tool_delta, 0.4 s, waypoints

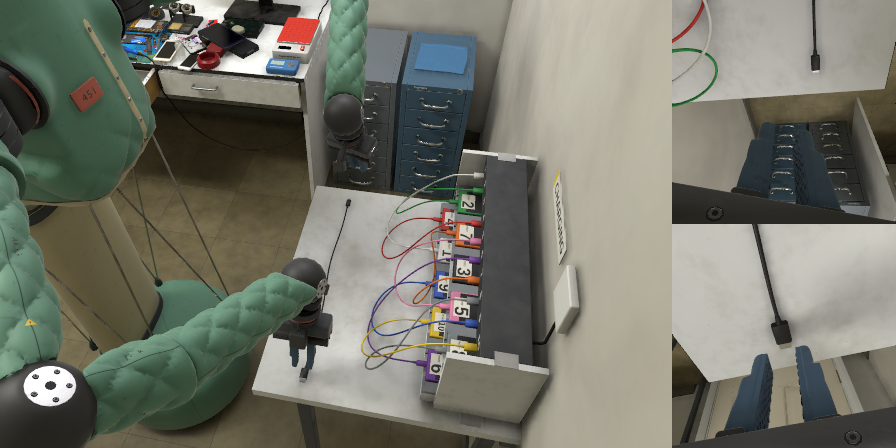R -99 1027 510, -6 95 -30, 98 0 -20, 21. L 30 921 981, 17 95 26, -85 0 53, 17. Base. Camera 1080, -2 76 65, 100 3 0

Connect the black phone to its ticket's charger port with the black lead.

R500500500 L542530597487500462500 B500500500
